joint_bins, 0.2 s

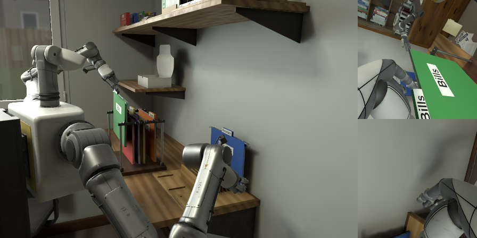R joints -2 54 27 129 -128 77 -37, 539 -403 214, 85 49 -18, 23 -66 -71, 104, tips 9 -10 133, 25 112 135, 7 113 135, -11 113 131. L joints 74 97 -44 88 143 -87 -93, 567 456 413, 50 -16 -85, 28 96 -2, 55, tips 11 -1 134, 17 -96 136, 7 -49 68, -11 -47 60. Torso joints 741. Base. Camera -285 -1010 619, 66 72 -22, 74 -67 2

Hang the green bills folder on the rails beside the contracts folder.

128 128 128 128 128 128 128 255 128 128 128 128 128 128 128 128 128 128 128 128 109 131 125 134 134 142 113 98 128 128 129 128 128 128 128 128 128 128 128 128 128 128 128 128
